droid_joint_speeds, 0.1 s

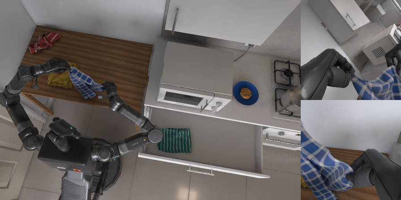R joints 115 64 -76 127 75 -57 89, 481 -121 1084, 20 66 -73, 98 -8 20, 0, tips 14 41 124, 21 51 126, 3 47 125, -13 47 122, -28 49 109. L joints 109 43 -48 99 102 -56 5, 495 67 1249, 35 -58 -74, -36 64 -68, 0, tips 15 -51 119, 17 -57 125, 3 -53 124, -12 -49 122, -27 -52 109. Torso joints 178. Base. Camera -52 -452 2441, 34 0 -94, 14 -99 5

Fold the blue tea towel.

[0.29, -0.07, 0.16, -0.14, 0.05, -0.38, -0.20, 1.00, 0.000, 0.000, 0.000, 0.000, 0.000, 0.000, 0.000, 0.000, 0.000, 0.000, 0.000, 0.000, 0.000, 0.000, 0.000, 0.30, 0.09, -0.20, 0.21, -0.65, 0.02, 0.82, 1.00, 0.000, 0.000, 0.000, 0.000, 0.000, 0.000, 0.000, 0.000, 0.000, 0.000, 0.000, 0.000, 0.000, 0.000, 0.000, -0.002, 0.000, 0.000, 0.00]
